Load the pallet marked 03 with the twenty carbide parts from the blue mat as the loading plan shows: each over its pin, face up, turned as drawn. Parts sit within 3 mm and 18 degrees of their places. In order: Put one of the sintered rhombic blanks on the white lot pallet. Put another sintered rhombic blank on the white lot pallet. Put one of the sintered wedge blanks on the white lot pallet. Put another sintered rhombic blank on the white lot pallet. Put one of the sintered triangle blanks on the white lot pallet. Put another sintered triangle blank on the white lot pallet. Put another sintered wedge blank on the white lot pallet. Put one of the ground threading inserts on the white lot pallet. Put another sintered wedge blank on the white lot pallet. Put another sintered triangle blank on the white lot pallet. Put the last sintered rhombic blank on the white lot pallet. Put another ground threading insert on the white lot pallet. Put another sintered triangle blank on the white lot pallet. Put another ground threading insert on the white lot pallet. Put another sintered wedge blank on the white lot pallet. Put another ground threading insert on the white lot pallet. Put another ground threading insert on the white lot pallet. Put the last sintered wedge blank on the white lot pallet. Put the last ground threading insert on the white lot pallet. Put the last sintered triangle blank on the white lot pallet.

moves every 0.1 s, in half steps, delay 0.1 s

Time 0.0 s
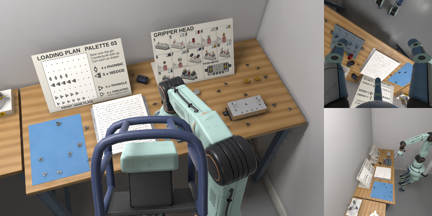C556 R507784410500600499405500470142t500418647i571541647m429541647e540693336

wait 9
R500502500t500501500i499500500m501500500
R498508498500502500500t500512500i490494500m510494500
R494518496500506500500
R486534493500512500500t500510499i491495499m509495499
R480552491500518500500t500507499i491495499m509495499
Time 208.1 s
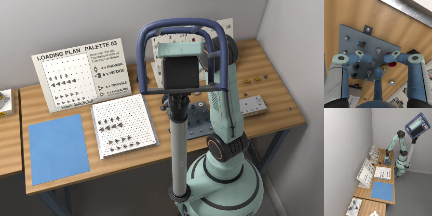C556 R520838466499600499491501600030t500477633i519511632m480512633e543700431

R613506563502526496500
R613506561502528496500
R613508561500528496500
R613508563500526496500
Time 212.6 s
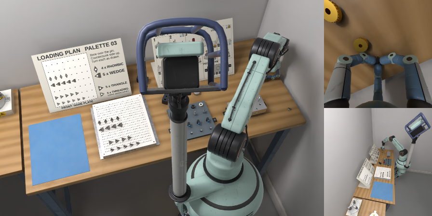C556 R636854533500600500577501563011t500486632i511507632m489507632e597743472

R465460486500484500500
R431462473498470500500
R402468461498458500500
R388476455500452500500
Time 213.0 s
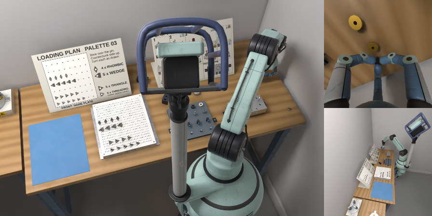C556 R628847529500600500569500573011t500486632i511506632m489506632e592734469

R384484455500450502500
R384488455498450502500
R384490453498450500500
R384490453498450500500
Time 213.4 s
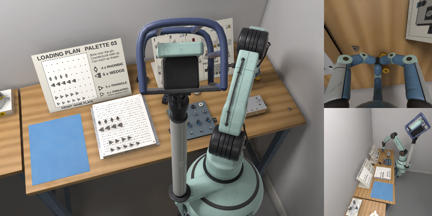C556 R600843518500600500533500594011t500486632i511506632m489506632e574718461

R386490455498450502500
R386490455498450502500
R384490455498452502500
R382492454500450502500
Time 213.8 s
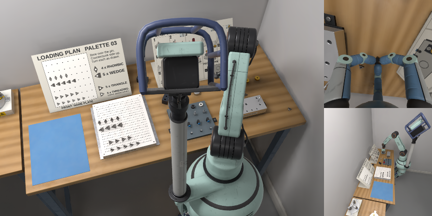C556 R578841508501600500500500600011t500486632i511506632m489506632e565712455

R384492455500450502500
R386490455498452502500
R384490455498450502500
R382490454500450502500
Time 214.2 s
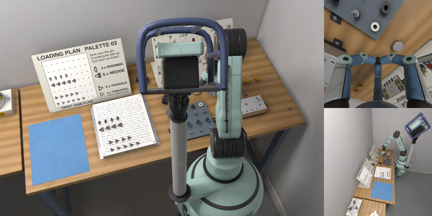C556 R550839496501600500459501591011t500486632i511506632m489506632e551705445

R382490454500450502500
R382490452498450502500
R382490454498450502500
R382492454498450502500
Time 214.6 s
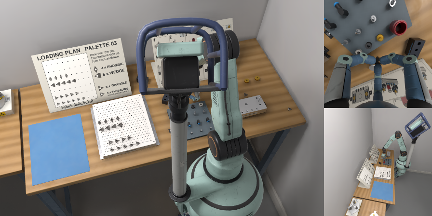C556 R528837487501600500431500573011t500486632i511506632m489506632e545703440

R382492452498450502500
R384490453498452504500
R382490454500452504500
R382490454500450502500
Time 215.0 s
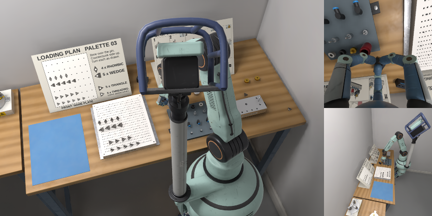C556 R500834475500600500407500537011t500486632i511506632m489506632e534704435

R382492454498450502500
R382496454498450502500
R382502454500450502500i495496496m504496497
R388518455500452502500
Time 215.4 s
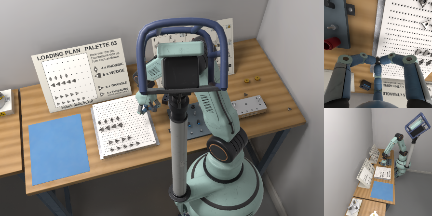C556 R475833464501600500400501500011t500486632i511506632m489506632e522707433

R398536459498458502500
R433546475498472502500
R467548488500486502500
R488534497
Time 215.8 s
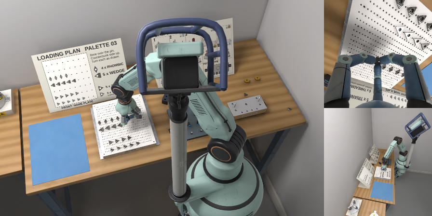C556 R457840457501600499403500475011t500485632i511506632m489506632e511714433

R496520500
R498512500
R500506500
R500502500
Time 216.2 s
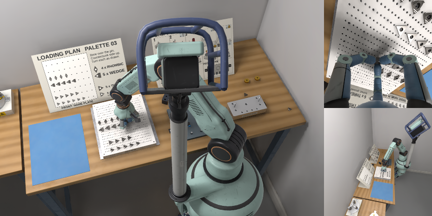C556 R456845456500600499404500473011t500485632i511506632m488506632e508717434

hold
hold
R500508500
R498514500
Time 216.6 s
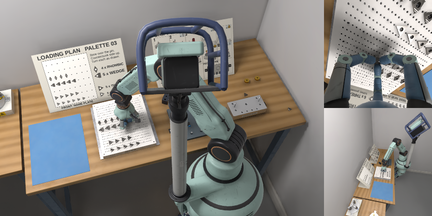C556 R456846456500600500404499473011t500485632i511506632m488506632e507717434

R498516502
R500512502
R500508500
hold
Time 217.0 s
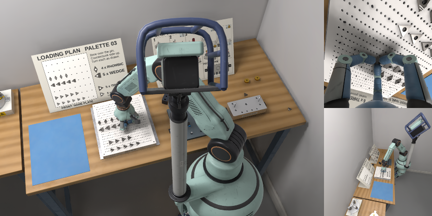C556 R456849457500600499404500473011t500485632i511506632m488506632e506719435

R500504500
hold
hold
R500500500
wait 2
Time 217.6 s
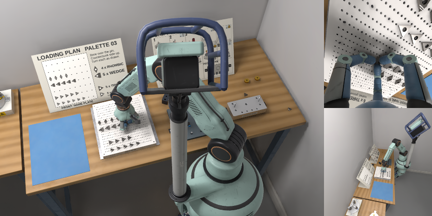C556 R456849457500600500404500473011t500485632i511506632m488505632e506719435

hold
Rt500502498i498498498m503498498
R500502500t500501500i499500500m501500500
Rt500498500i502501500m498501500
Rt500496500i504502500m496502500
Rt500492501i507504500m493504500
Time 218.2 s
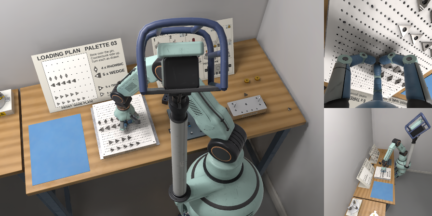C556 R456849457500600500404500473011t500485632i512506632m488506632e506719435

Rt500495501m494504501
Rt500496501i504503501
hold
Rt500497501m499501500
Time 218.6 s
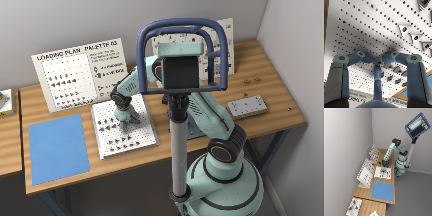C556 R455849457500600500404500473026t500479632i518510632m481510632e506719435

R500500500
R500494500t500497502m500501500
R502486500
R508476500t500500501
R526464503500502500500t500501499
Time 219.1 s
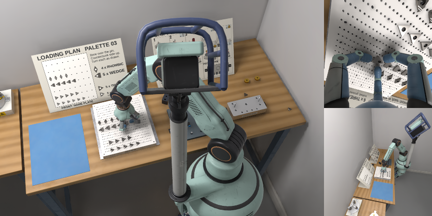C556 R456847457500600499404500473029t500476633i519510633m481511632e507718435

R556460507500506500500t500502499
R592464510500512500500
R617472514500514500500
R627480514500514498500
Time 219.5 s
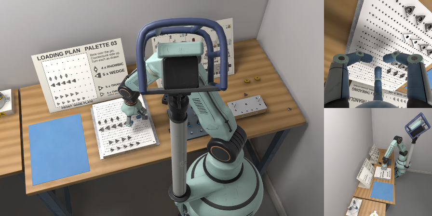C556 R467839458499600500403499478028t500478632i519510633m481511632e517710433

R627488514498516498500
R629492514498516498500
R631492516500516498500
R629490516500516498500
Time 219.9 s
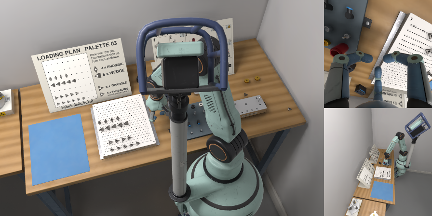C556 R496836461499600499401499489027t500478632i519510633m481511632e534702431

R629492514500516496500
R629492514500516496500
R629492518500514496500
R629492526500514496500
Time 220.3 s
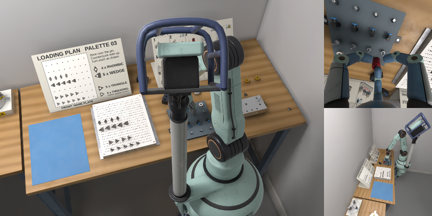C556 R527834465499600499400499502027t500478632i519510633m481511632e549697425

R629492528500516498500
R631492522500516498500
R633490514500516496500
R632490504500516496500
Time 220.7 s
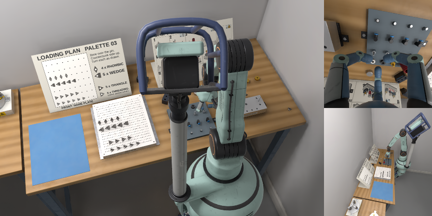C556 R555832470498600499401498514027t500478632i519510633m481511632e556696425

R632492500500514496500
R634492506500514496500
R634492512500516496500
R631492514498516496500
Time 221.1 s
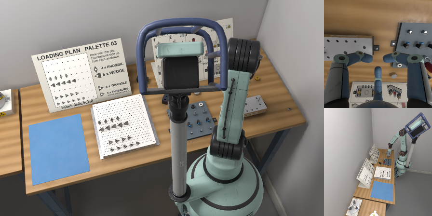C556 R580830471498600500403498524027t500478632i519510633m481511632e561696426

R631492514498516496500
R633492514500516496500
R633492514500516496500
R633492514498516496500
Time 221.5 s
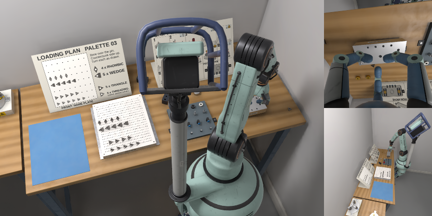C556 R608828475498600500407498535027t500478632i519510633m481511632e572699432

R631496514498514498500
R631502514500514498500
R627516514500516496500
R619542514500514496500
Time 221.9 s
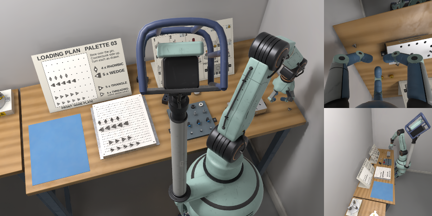C556 R640827478499600499412499547027t500478632i519510633m481511632e592708440

R596562510500510498500
R558566507500506498500
R524556503500504498500
R506538500
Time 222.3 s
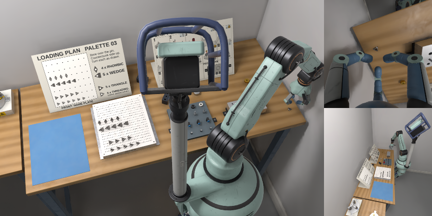C556 R656840480499600499415500553027t500478632i519510633m481511632e605719446

R502524500
R500512500
R500506500
hold
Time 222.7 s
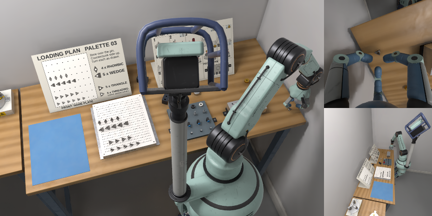C556 R657844480499600499415500553027t500478632i519510633m481511632e606721447

hold
R500502500500506500500
R500504500500514500500
R500508502500524500500
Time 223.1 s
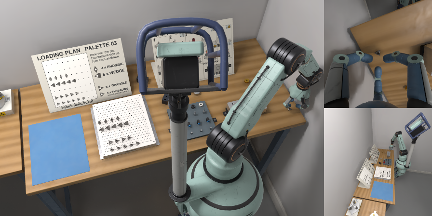C556 R657845480499600499417500556027t500478632i519510633m481511632e606721447

R498510502500534500500
R498516502500550500500
R500522502500558498500
R500526502500546498500
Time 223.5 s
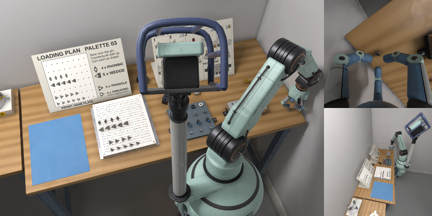C556 R656847481499600499434500575027t500478632i519510633m481511632e607722448

R498524500500526500500
R500520500502512500500
R500514500502504500500
R500508498
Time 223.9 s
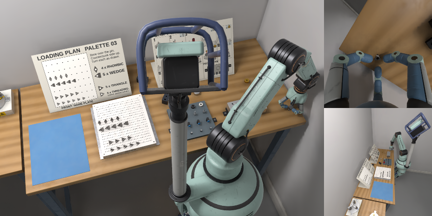C556 R657852481500600500454500589027t500478632i519510633m481511632e609725450

R500504500
R500502500
hold
hold
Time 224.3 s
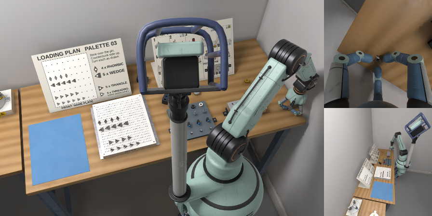C556 R656853481500600500454500589027t500478632i519510633m481511632e609725450

R502508502500496500500t500505500i496498500m504497500
R504516504500494500500
R504516504500496500500i496498500m504497500
R500512500t500504500i496498500m504498500
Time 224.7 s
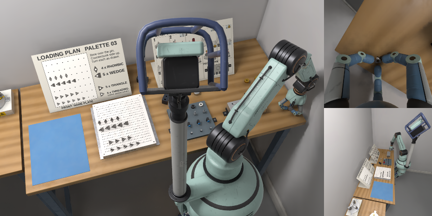C556 R657856481500600500452500588019t500483632i515509633m485508633e610727451

R498508500i496498500m504498500
Rt500504500i496498500m504498500
Rt500504500i496498500m504498500
Ri496498500m504498500
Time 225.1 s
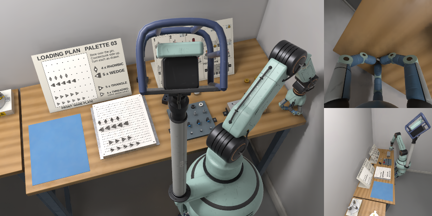C556 R657856481500600500452500587010t500487632i511506632m489506632e610727451

Rt500499500i500499500m501500500
Rt500501499i498498498m503499498
R500506498t500502498i496498497m504498497
hold
Ri497498498m503498498
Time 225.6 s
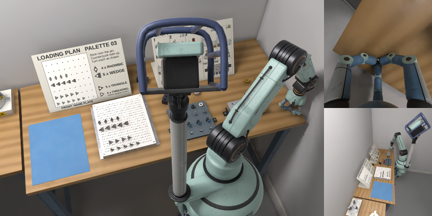C556 R657856481500600500452500587008t500488631i510506631m490506632e610727451

R500500500
R500498500
R500496500
R500496498
R500488500i496498498m504498498
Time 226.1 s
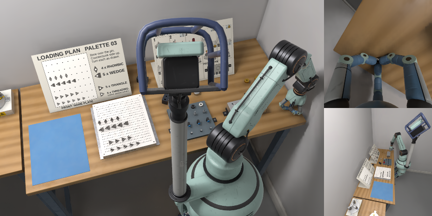C556 R657856481500600500452500588008t500488631i510506631m490505632e610727451

R498476500t500503498i495498497m505497497
R496456500
R492436498500498500500
R474412493
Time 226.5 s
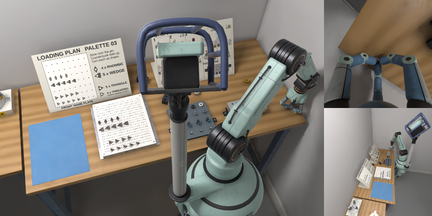C556 R657850481500600500452500587008t500488632i510506632m490505632e608724449

R451400488
R419414480498498500500
R395442473498496502500
R381472468500496502500
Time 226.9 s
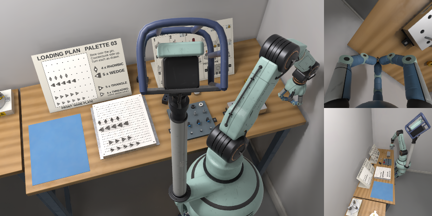C556 R643830478501600500450501587008t500488632i510506632m490505632e589707439

R373494468500496502500
R371504468498496502500
R373506468498496502500
R373508466500496502500
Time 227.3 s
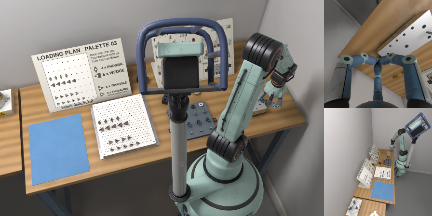C556 R616828470501600499447501585008t500488632i510506632m490505632e573699430

R371508470500496502500
R374508492
R375510514500496504500
R375510526500496504500
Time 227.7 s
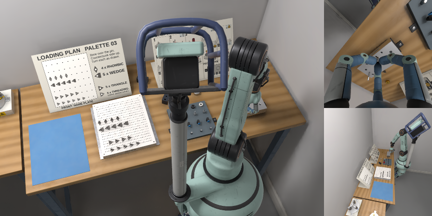C556 R589830466501600499445501584008t500488632i510506632m490505632e562696424

R370508530500496504500
R369508522500496504500
R367508510500496504500
R368508498502496504500
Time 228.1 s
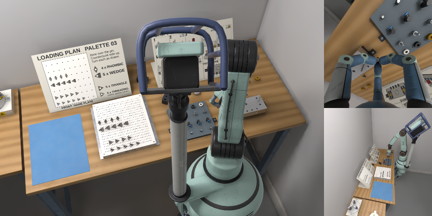C556 R565831470501600499443502582008t500488632i510506632m490505632e557696424

R367508486502496504500
R367508470500496504500
R372508460500496504500
R378508446500496504500
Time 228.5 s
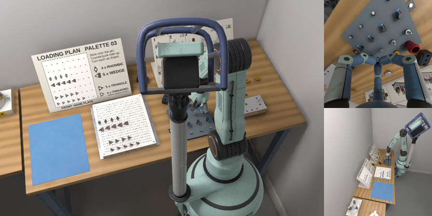C556 R533833466501600500440501580008t500488632i510506632m490505632e549696424

R383508434
R389510423498496504500
R396508415498496504500
R404508409498496504500
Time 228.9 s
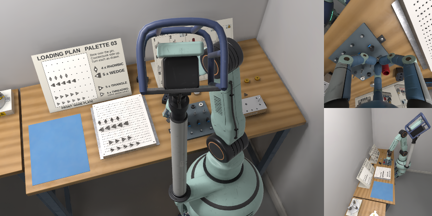C556 R512835453501600500438501579008t500488631i510506632m490505632e543697423

R406508409498496504500
R393508429498496504500
R378510452498496502500
R372510462496496502500
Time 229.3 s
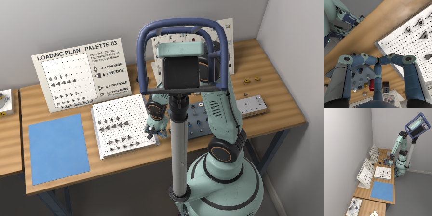C556 R487836434500600501436500577008t500488631i510506632m490505632e528700421

R372510464496496502500
R372510464498496502500
R372510464
R372512464500496504500
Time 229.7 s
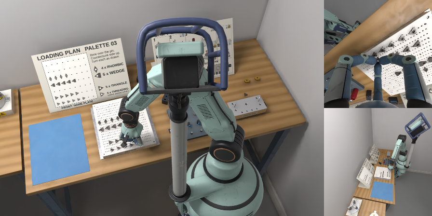C556 R460838426501600500434501575008t500488631i510506632m490505632e511709419

R377516466
R403520473500498502500
R431524481498498502500
R462522490
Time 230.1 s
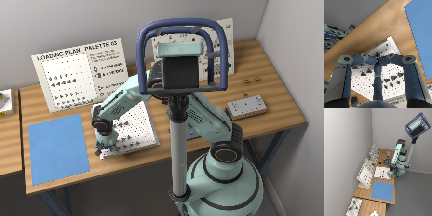C556 R439841420501600500432500574008t500488631i510506632m490505632e499716417

R486518497500498502500
R498512500
R500508500
hold
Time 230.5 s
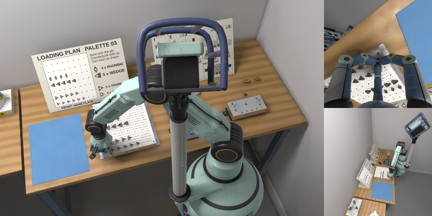C556 R434845419500600499431501573008t500488631i510506632m490505632e495721417

hold
hold
R502508502
R504514502t500502499m505496496
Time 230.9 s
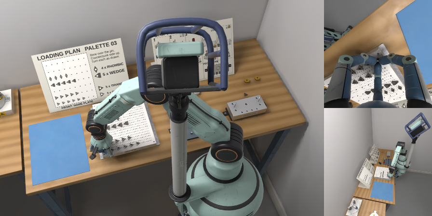C556 R434845419500600499431500573008t500488631i510506632m490505632e495721417

R502514502
R500512502
R500508500
R500504500
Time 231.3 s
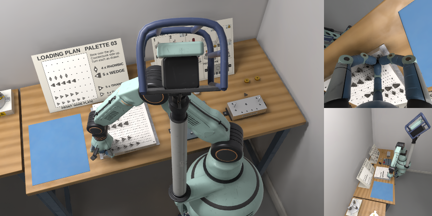C556 R434848419500600499431500573008t500487632i510506632m490505632e493722417

R500502500
hold
hold
Rt500502499i498499498m502498498
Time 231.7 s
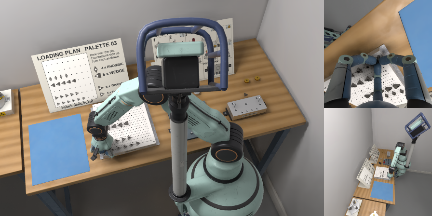C556 R434849419500600499431500573008t500487632i510506632m490505632e493722417

Rt500500501i499500500m501500500
R500500500t500498500i502501500m498501500
Rt500495500i504502500m496502500
Rt500489500i510505500m490506500
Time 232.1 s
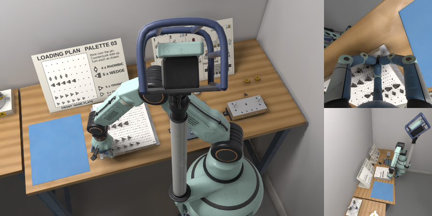C556 R434849419500600499431500573009t500486632i511506632m489505632e493722417

Ri509505501
Rm493505501
hold
hold
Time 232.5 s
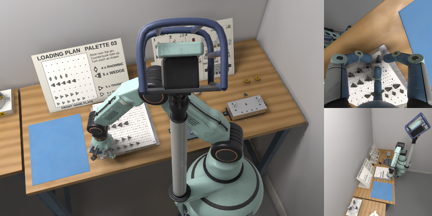C556 R434849419500600499431500573030t500476632i520511632m480511632e493722417

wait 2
R500498500
R502492500
R502484500
R514478507
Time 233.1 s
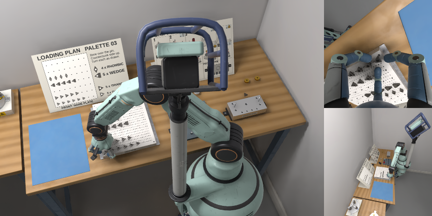C556 R434847419500600499431500573032t500476632i520511632m479512633e494722417

R537476518500498500500
R569478533500496500500
R596482547500492500500
R612486555500492498500
